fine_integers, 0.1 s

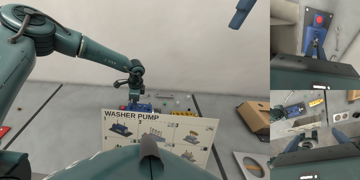R 356 -216 544, 0 0 -100, 0 -100 0, 110. L 460 47 150, 0 1 -100, 100 0 0, 14. Base. Head 6 45. Camera 110 9 589, 70 8 -71, 11 -99 0
35593,-21591,54410,-31414,-3,-4,11000,45953,4654,14961,-22155,-22158,-131,1394,0,0,0,1085,7841

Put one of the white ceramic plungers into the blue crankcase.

35603,-21597,54406,-31413,1,2,11000,45945,4672,13075,-22162,-22164,-143,965,-15,6,0,1083,7836
